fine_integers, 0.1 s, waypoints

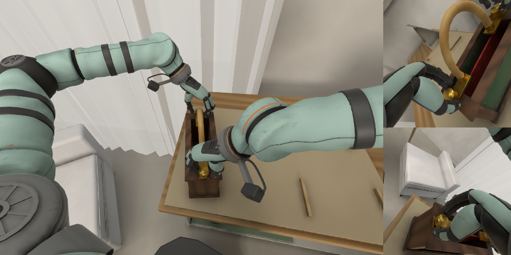R 309 117 175, 0 0 -100, -6 100 0, 31, tips 12 18 104, 20 61 105, 6 62 105. L 490 218 166, -1 -1 -100, -12 99 -1, 31, tips 13 -17 104, 20 -61 105, 6 -61 105. Base. Head 27 42. Camera 143 40 546, 56 34 -76, 45 -89 -7
30875,11675,17514,944,-31376,72,3119,1203,1775,10400,1985,6118,10475,563,6189,10510,48952,21758,16588,1879,-31299,98,3124,1257,-1740,10406,1977,-6138,10504,560,-6110,10478,0,0,0,4727,7316

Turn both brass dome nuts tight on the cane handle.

30781,11691,19425,982,-31375,82,3108,1170,1764,10402,1983,6119,10471,563,6122,10504,48928,21789,16557,1830,-31330,8,3172,1275,-1750,10408,1974,-6147,10503,556,-6118,10474,1,99,11,4700,7326
